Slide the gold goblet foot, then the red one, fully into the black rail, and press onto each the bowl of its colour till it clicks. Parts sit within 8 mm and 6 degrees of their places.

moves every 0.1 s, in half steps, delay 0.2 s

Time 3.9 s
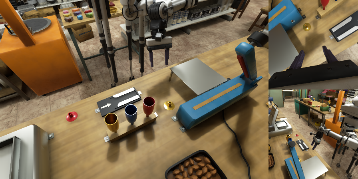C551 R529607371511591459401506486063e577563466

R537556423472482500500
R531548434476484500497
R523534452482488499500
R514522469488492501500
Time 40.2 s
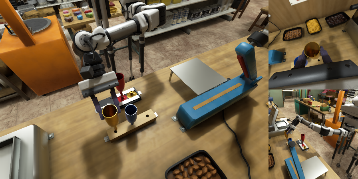C551 R478592296531569434410500457045e520558402

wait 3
R504488500500502500500
R508474497500506500500
R516446499500514500500
R522426502500522500500
R529410518500530500500
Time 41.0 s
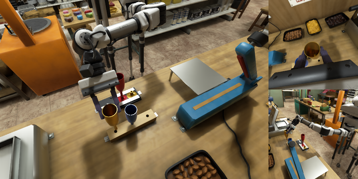C551 R478589296530569434409500459045e521557402

R535410536500536500500
R539428563500536500500
R540452585500534500500
R535482602500532500500
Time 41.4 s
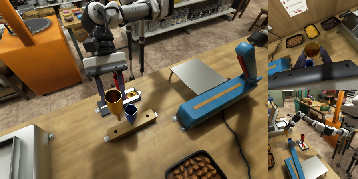C551 R484573299517568429403500477045e531551409

R530504606502530500500
R522530607502528502500
R516548603502528502500
R507566598502532502500
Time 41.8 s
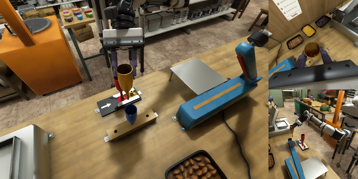C551 R491567318501568427400501500045e551550424

R501574592502534500500
R496578581502532500500
R495572567502526500500
R493556545502518502500
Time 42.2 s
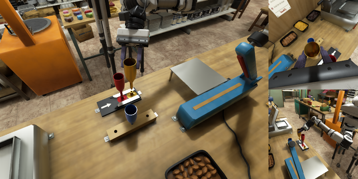C551 R493579338485568428402501521045e566560439

R494538529502512502500
R497518512
hold
R500502500
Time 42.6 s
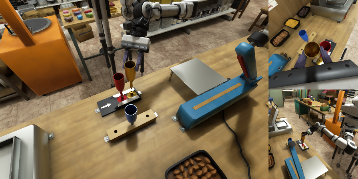C551 R492590348475569432406500534045e572569447

hold
hold
hold
hold
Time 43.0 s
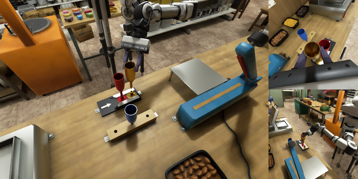C551 R492591349475569432406500535045e572570447

R498510506
R499520512
R497532518
R497538518
R497538512
R498534504
